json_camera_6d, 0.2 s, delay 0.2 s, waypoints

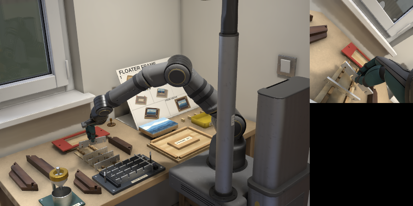R -254 147 1486, 0 92 40, -53 -34 78, 0, tips 13 34 104, 17 46 105, 4 46 106. Base. Camera 749, -4 -93 -36
{"arm": {"position": [-0.254, 0.147, 1.486], "rotation": [-0.847, 0.217, -0.485, -0.531, -0.338, 0.777], "gripper": 0.000, "thumb": [0.013, 0.034, 0.104], "index": [0.017, 0.046, 0.105], "middle": [0.004, 0.046, 0.106]}, "base": [0.000, 0.000, 0.000]}

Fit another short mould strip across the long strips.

{"arm": {"position": [-0.184, 0.163, 1.438], "rotation": [-0.999, 0.022, 0.046, 0.033, -0.414, 0.910], "gripper": 0.000, "thumb": [0.014, 0.046, 0.100], "index": [0.017, 0.040, 0.103], "middle": [0.004, 0.043, 0.104]}, "base": [0.001, 0.000, -0.001]}
